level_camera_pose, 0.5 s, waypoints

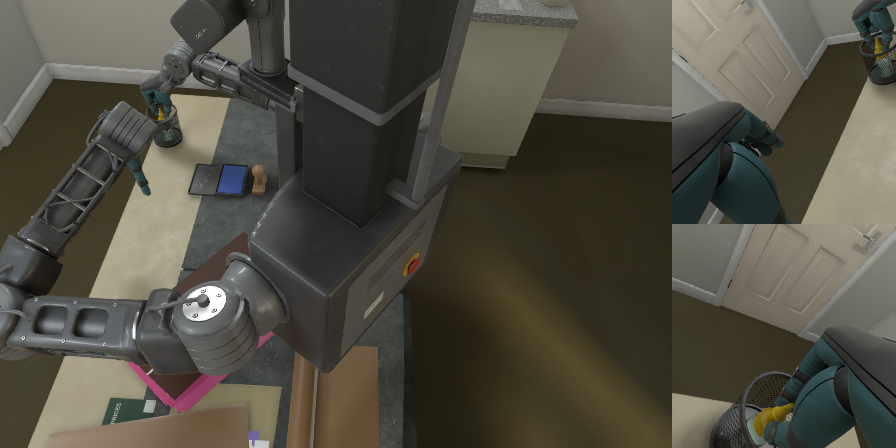R -435 929 1126, 0 100 -1, -91 0 42, 6, tips 16 30 124, 16 56 126, 6 45 63, -11 43 56. L -395 792 753, 0 100 0, 78 0 -63, 96, tips 15 12 123, 21 -106 124, 4 -106 125, -13 -107 122. Base. Camera 1021, 4 78 63, 100 -5 0
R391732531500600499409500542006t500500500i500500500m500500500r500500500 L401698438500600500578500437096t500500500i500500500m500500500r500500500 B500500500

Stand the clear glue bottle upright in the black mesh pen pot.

R391722532500600499409500542012t500498500i499508499m500500502r500499503
